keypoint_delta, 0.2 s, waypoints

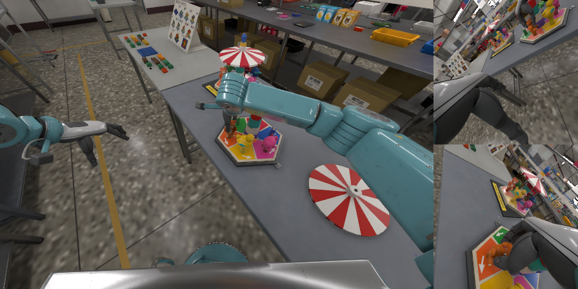R 50 396 397, 0 100 -5, 28 5 96, 30, tips 15 22 124, 21 67 125, 4 67 125. L -342 377 271, 0 100 0, -47 0 -88, 96, tips 15 12 123, 21 -106 124, 4 -106 125. Base. Camera 486, 0 79 61, 100 0 0

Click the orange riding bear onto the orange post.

R499498500504501516496499488t501519495i500489497m500495498 L500500500 B500500500
